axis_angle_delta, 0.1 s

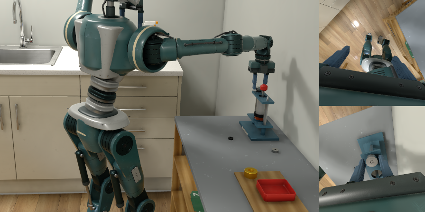R 597 -389 1024, 0 -1 -100, 73 -69 1, 36. L 260 126 1270, 0 0 -100, 0 -100 0, 110. Base. Camera -1093 -1340 1626, 68 64 -36, 69 -72 4

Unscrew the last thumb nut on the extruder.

right position: 0.0 0.0 0.0; rotation: 0.01 -0.02 -1.00 22.8
left position: 0.0 0.0 0.0
base: 0.0 0.0 0.0
